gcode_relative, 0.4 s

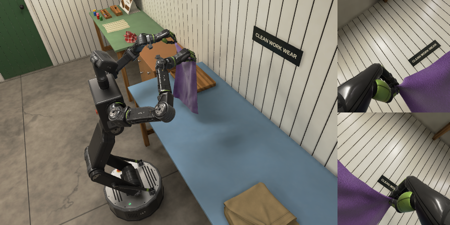R 562 -128 591, 75 12 -65, 64 9 76, 0, tips 14 40 124, 22 49 125, 3 49 125, -13 47 122, -28 49 110. L 564 134 591, 76 -9 -64, -64 8 -76, 0, tips 16 -37 124, 21 -50 125, 6 -44 124, -13 -47 122, -28 -49 109. Base. Camera -26 -1386 1419, 22 71 -67, 92 -38 -9

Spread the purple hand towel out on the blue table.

T1 G91 G1 X-0.4 Y0.1 Z0.2
T2 G91 G1 X-0.4 Y0.1 Z0.1
M100 (base) 18.5 -65.1 2.8
